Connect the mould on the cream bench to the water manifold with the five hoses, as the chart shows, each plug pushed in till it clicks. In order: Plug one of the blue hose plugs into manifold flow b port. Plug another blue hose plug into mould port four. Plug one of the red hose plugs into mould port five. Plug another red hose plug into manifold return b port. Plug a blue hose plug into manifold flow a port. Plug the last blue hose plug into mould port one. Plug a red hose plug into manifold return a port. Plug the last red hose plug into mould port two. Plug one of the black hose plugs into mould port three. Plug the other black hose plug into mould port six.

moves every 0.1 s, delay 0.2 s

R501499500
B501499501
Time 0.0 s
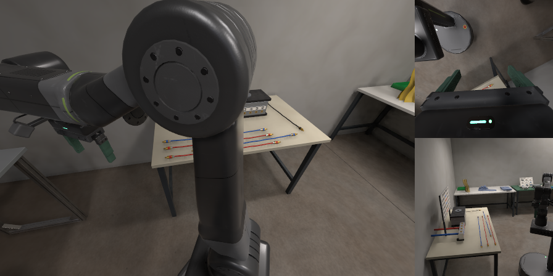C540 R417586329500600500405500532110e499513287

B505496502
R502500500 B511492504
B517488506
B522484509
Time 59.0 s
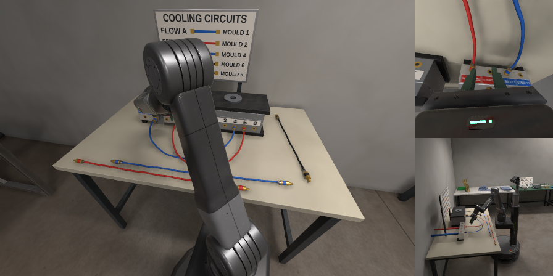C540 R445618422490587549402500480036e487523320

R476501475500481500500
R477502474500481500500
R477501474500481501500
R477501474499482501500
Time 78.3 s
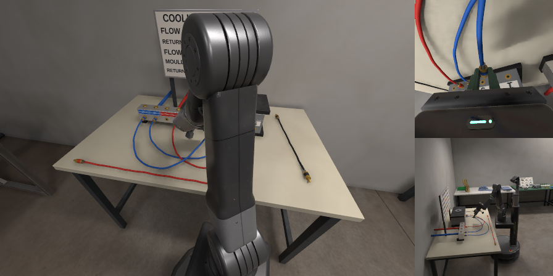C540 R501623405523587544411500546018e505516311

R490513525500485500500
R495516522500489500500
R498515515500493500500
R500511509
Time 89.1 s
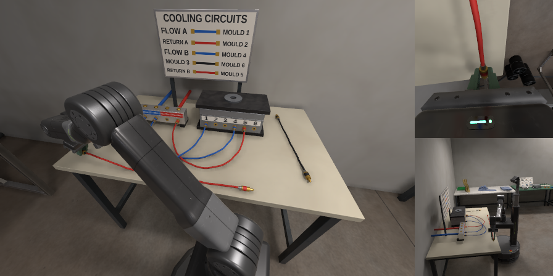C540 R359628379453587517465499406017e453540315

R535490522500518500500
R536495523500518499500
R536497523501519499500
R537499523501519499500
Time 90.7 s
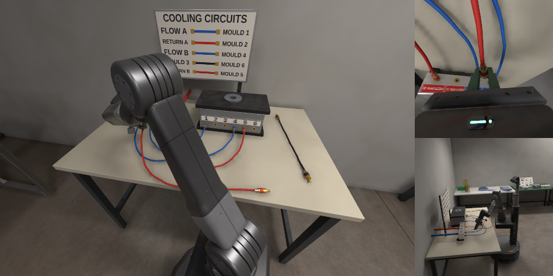C540 R421623417494587549401500489017e473530323

R533507522500517500500
R526513522500514500500
R517517520500510500500
R509516515500505500500
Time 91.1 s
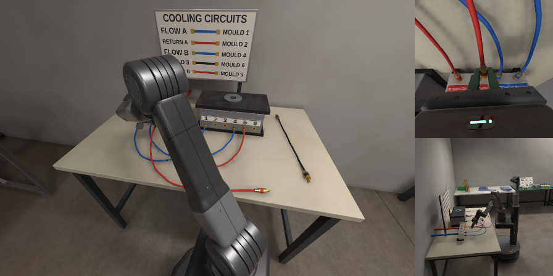C540 R434626427507587549401500513017e474533329

R504511509501502500500
R502505503
hold
hold
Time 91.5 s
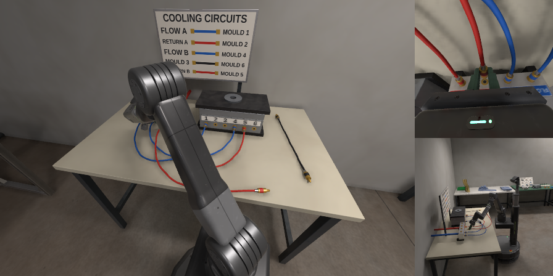C540 R437632432509587549402500518017e473537334

hold
hold
hold
R500499498
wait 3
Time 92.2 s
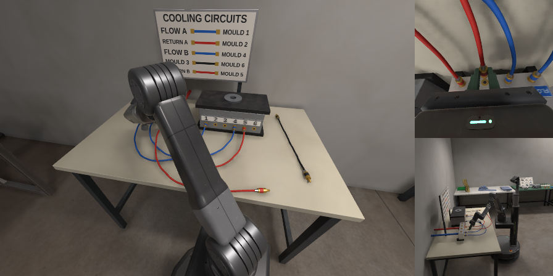C540 R437632431509587549402500518017e473537334

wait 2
R501499502499500500500
R502499505
R504499507499501501500
R504498509499501501500
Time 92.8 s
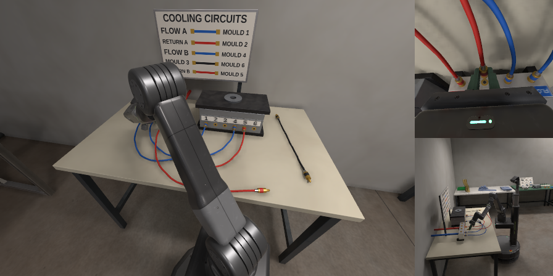C540 R437632433509587548402501518017e472538335

R503498510
R503499510
R503499508
R502499507
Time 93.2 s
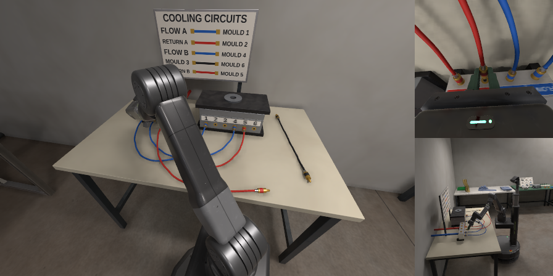C540 R438632437509588547402500519017e473539337

R502499508
R502499508
R502498508
R503498510
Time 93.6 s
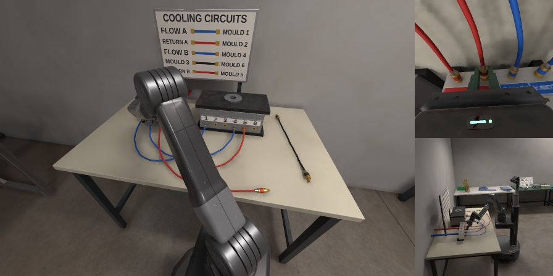C540 R439632440509588547402500519017e472541340

R503499511
R503499511
hold
hold
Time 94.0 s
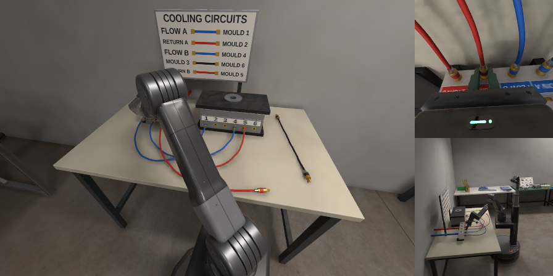C540 R439632443509589545402500519017e472543342

R501498503
R501498501
R501498499
R501498497
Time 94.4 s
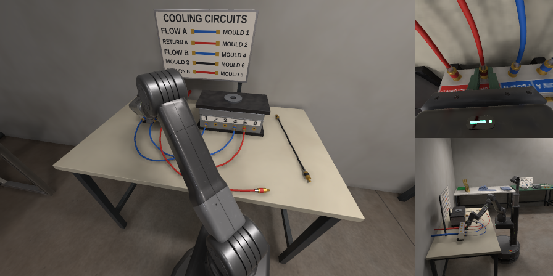C540 R439632443509588546402500519017e472543342

hold
hold
R501498498500500500519
hold
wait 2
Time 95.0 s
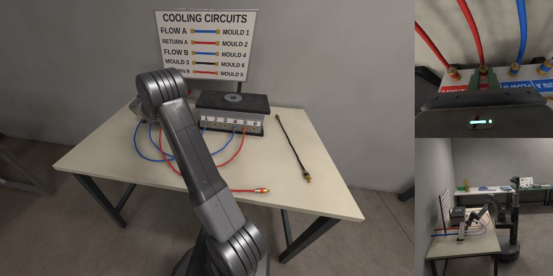C540 R439632442509588547402500518017e473542341

hold
hold
R500498498
R499489492
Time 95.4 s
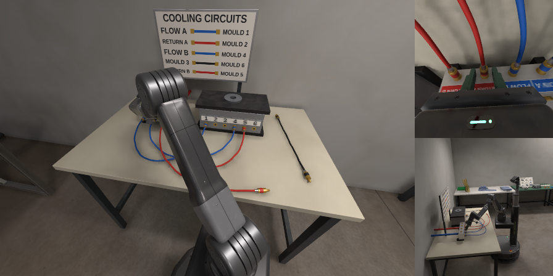C540 R439632442509588547402500519036e473542341

R499478485500502500500
R503468476500504500500
R509466468500507500500
R522475463501511500500
